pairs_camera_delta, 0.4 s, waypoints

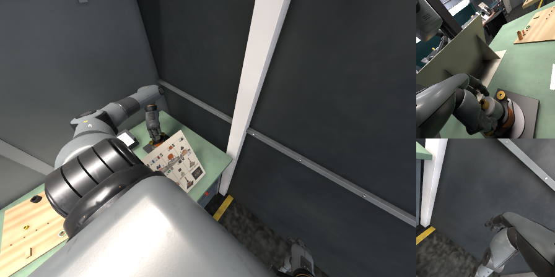R 308 456 544, 0 61 79, 64 -61 47, 96, tips 17 -13 122, 29 106 123, 6 107 125, -18 107 121. L -303 -27 799, 0 62 79, -26 -76 60, 30, tips 17 -14 123, 26 -78 125, 6 -43 74, -13 -40 66. Base. Head 40 52. Camera 1545, 0 -62 -78

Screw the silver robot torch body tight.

R: thumb thumb_x=+0 thumb_y=+0 thumb_z=+0 index index_x=+0 index_y=+0 index_z=+0 middle middle_x=+0 middle_y=+0 middle_z=+0 ring ring_x=+0 ring_y=+0 ring_z=+0 | L: position x=+0 y=-1 z=+1 rotation rx=+0.0 ry=-10.0 rz=-12.6 grip=+1 thumb thumb_x=+0 thumb_y=+0 thumb_z=+0 index index_x=+0 index_y=+0 index_z=+0 middle middle_x=+0 middle_y=+0 middle_z=+0 ring ring_x=+0 ring_y=+0 ring_z=+0 | base forward=+0 left=+0 turn_left=+0.0
